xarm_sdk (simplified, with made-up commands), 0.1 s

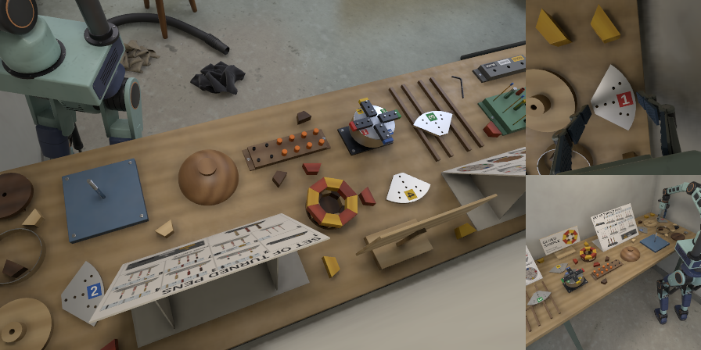R 697 4 848, -1 0 -100, 54 -84 0, 100. Base. Camera 606 616 1662, -46 1 -89, -13 99 8
arm.set_servo_cartesian([697.5, 4.2, 847.7, -180.0, 0.4, 32.9])
arm.set_gripper_position(616)
base.move(0.0, 0.0, 0.0)

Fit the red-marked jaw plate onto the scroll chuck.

arm.set_servo_cartesian([697.6, 4.3, 839.1, -180.1, 0.3, 32.9])
